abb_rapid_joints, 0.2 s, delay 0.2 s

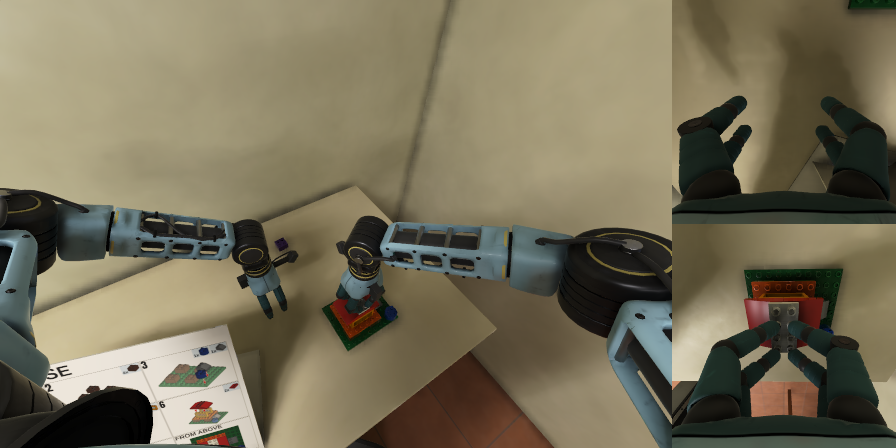R joints 81 6 -109 82 -96 69 -56, 422 37 115, 0 0 -100, 72 -70 0, 8, tips 19 -12 130, 19 12 130, -19 12 130, -19 -12 130. L joints 79 58 -116 107 72 -59 101, 401 260 71, 0 0 -100, -70 -71 0, 76, tips 19 46 131, 19 -46 131, -19 -47 131, -19 46 131. Torso joints 751. Base. Head 14 49. Camera 129 20 709, 64 16 -75, 24 -97 0
T_ROB_R: MoveAbsJ [81.4,5.7,-109.5,82.4,-96.4,68.7,-56.4], vmax, fine, tool0;
T_ROB_R: g_MoveTo 7.9;
T_ROB_R: Set_thumb [18.7,-12.0,129.6];
T_ROB_R: Set_index [18.6,12.1,129.9];
T_ROB_R: Set_middle [-18.6,12.1,130.2];
T_ROB_R: Set_ring [-18.6,-11.9,130.1];
T_ROB_L: MoveAbsJ [79.3,58.0,-116.0,107.3,71.8,-58.8,101.1], vmax, fine, tool0;
T_ROB_L: g_MoveTo 76.4;
T_ROB_L: Set_thumb [18.6,46.1,131.2];
T_ROB_L: Set_index [18.6,-46.5,131.0];
T_ROB_L: Set_middle [-18.6,-46.5,131.0];
T_ROB_L: Set_ring [-18.6,46.1,131.1];
Set_torso [751.4];
Set_base [0.0,0.0,0.0];
Set_head [13.9,48.5];

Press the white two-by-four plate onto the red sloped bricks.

T_ROB_R: MoveAbsJ [79.6,3.9,-110.1,78.5,-95.9,68.9,-58.6], vmax, fine, tool0;
T_ROB_R: g_MoveTo 0.0;
T_ROB_R: Set_thumb [18.7,0.4,124.2];
T_ROB_R: Set_index [18.6,-8.4,119.4];
T_ROB_R: Set_middle [-18.6,-9.4,118.7];
T_ROB_R: Set_ring [-18.6,9.6,118.7];
T_ROB_L: MoveAbsJ [79.3,57.8,-115.9,106.8,72.2,-58.8,100.7], vmax, fine, tool0;
T_ROB_L: g_MoveTo 76.0;
T_ROB_L: Set_index [18.6,-46.1,131.0];
T_ROB_L: Set_middle [-18.6,-47.5,130.9];
Set_base [0.0,0.1,0.0];
